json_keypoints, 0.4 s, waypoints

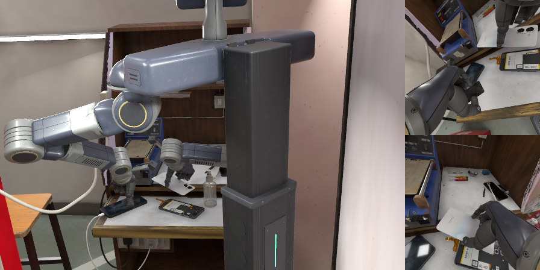R 395 -81 839, 42 11 -90, 24 -97 0, 35, tips 15 12 124, 15 81 125, 6 45 63, -10 42 57, -22 42 51. L 391 103 822, 1 -1 -100, -87 50 -1, 16, tips 17 -23 107, 18 -65 108, 7 -44 66, -10 -41 59, -22 -41 53. Camera -769 680 1524, 74 -58 -35, -63 -78 -5
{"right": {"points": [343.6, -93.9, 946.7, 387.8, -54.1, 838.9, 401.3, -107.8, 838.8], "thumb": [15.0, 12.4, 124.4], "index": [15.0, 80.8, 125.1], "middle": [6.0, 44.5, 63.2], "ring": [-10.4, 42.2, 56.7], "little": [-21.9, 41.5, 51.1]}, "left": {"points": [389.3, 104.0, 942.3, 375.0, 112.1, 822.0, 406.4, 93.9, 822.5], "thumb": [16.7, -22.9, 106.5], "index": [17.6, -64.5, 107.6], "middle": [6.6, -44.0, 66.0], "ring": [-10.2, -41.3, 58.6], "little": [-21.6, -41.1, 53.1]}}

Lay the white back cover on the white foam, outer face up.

{"right": {"points": [440.8, -157.8, 948.2, 495.1, -144.7, 840.1, 489.6, -184.9, 840.1], "thumb": [15.1, 17.9, 123.9], "index": [15.4, 75.4, 124.6], "middle": [6.0, 44.6, 63.2], "ring": [-10.6, 42.4, 56.5], "little": [-21.3, 41.9, 51.7]}, "left": {"points": [389.4, 104.2, 942.5, 376.2, 111.7, 822.3, 405.3, 94.8, 822.7], "thumb": [17.9, -24.0, 105.5], "index": [17.9, -61.5, 106.6], "middle": [6.6, -44.0, 66.5], "ring": [-9.6, -40.9, 59.2], "little": [-20.8, -40.2, 53.5]}}
